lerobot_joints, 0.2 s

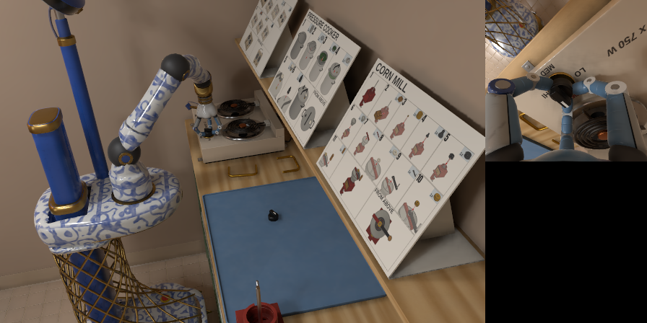R joints -7 38 52 103 -36 56 52, 383 327 83, 1 1 -100, 92 38 2, 26, tips 0 -29 132, 13 10 132, -14 11 132. Torso joints 552. Base. Camera 263 -1512 1034, 11 85 -52, 98 -18 -8
{"j1.pos": -6.9, "j2.pos": 37.6, "j3.pos": 52.2, "j4.pos": 103.2, "j5.pos": -35.8, "j6.pos": 56.3, "j7.pos": 51.6, "grip.pos": 18, "thumb_x.pos": 0.0, "thumb_y.pos": -29.4, "thumb_z.pos": 132.2, "index_x.pos": 13.2, "index_y.pos": 9.9, "index_z.pos": 132.2, "middle_x.pos": -14.0, "middle_y.pos": 10.5, "middle_z.pos": 132.1, "t1.pos": 551.6, "forward.pos": 0.0, "left.pos": 0.0, "turn_left.pos": 0.0}

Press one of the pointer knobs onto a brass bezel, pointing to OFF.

{"j1.pos": -7.7, "j2.pos": 38.7, "j3.pos": 51.2, "j4.pos": 103.4, "j5.pos": -36.7, "j6.pos": 55.2, "j7.pos": 52.2, "grip.pos": 8, "thumb_x.pos": 0.0, "thumb_y.pos": -0.3, "thumb_z.pos": 111.9, "index_x.pos": -18.0, "index_y.pos": -10.9, "index_z.pos": 91.3, "middle_x.pos": 17.9, "middle_y.pos": -9.8, "middle_z.pos": 92.1, "t1.pos": 551.1, "forward.pos": 0.0, "left.pos": -0.2, "turn_left.pos": 0.0}
